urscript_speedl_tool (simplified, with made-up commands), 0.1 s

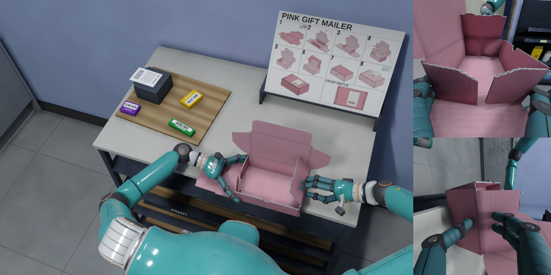R 230 1192 662, -84 42 33, -39 -91 16, 33, tips 0 -26 145, 12 24 146, -12 25 147. L 34 1253 747, 90 27 -34, -35 0 -94, 126, tips 0 85 140, 12 -85 140, -12 -84 140. Base. Camera 2129, -6 80 60, 100 8 0

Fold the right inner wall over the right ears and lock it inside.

right: speedl(in_tool([0.006, 0.008, 0.032, 0.95, 0.06, 0.02]), a=5)
right: rq_move(187)
right: set_thumb([0.000, 0.000, 0.000])
right: set_index([0.000, 0.000, 0.000])
right: set_middle([0.000, 0.000, 0.000])
left: speedl(in_tool([0.000, 0.000, 0.000, 0.00, 0.00, 0.00]), a=5)
left: rq_move(0)
left: set_thumb([0.000, 0.012, 0.001])
left: set_index([0.000, 0.000, 0.000])
left: set_middle([0.000, -0.010, -0.011])
set_base([0.000, 0.000, 0.00])
